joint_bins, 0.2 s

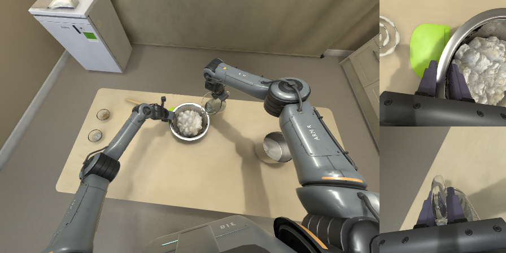R joints 80 22 -103 57 -84 -29 24, 611 -328 942, 14 -51 -85, -96 -26 0, 18. L joints 50 11 -62 54 -49 -28 -106, 613 13 835, 29 -34 -89, -50 -85 16, 24. Torso joints 506. Base. Camera 214 -13 1613, 35 -9 -93, -24 -97 0

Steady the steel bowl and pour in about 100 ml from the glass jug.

129 127 127 128 128 128 129 0 128 128 128 129 128 128 128 0 127 128 128 128
